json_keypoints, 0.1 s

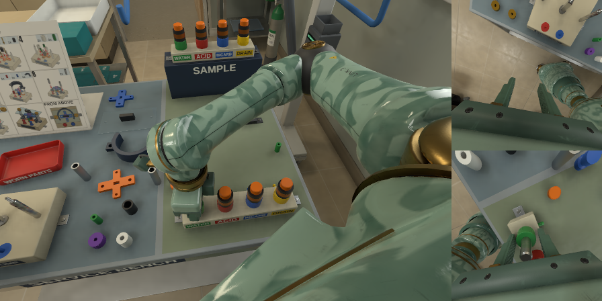R 327 -120 907, 1 0 -100, 77 -64 1, 45. L 399 366 1082, 0 0 -100, -35 -94 0, 47. Base. Head -39 52. Camera 128 -47 1357, 48 -38 -79, -63 -78 0
{"right": {"points": [325.5, -120.8, 1026.5, 301.6, -99.7, 906.4, 351.6, -141.1, 906.7]}, "left": {"points": [399.1, 366.4, 1202.3, 387.1, 334.5, 1082.5, 410.3, 397.4, 1082.2]}, "base": [0.0, 0.0, 0.000], "head": [-0.676, 0.908]}

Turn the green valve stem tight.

{"right": {"points": [325.7, -122.0, 1027.1, 294.7, -114.3, 907.0, 358.2, -127.9, 907.3]}, "left": {"points": [399.1, 366.1, 1202.4, 387.1, 334.3, 1082.6, 410.2, 397.2, 1082.3]}}
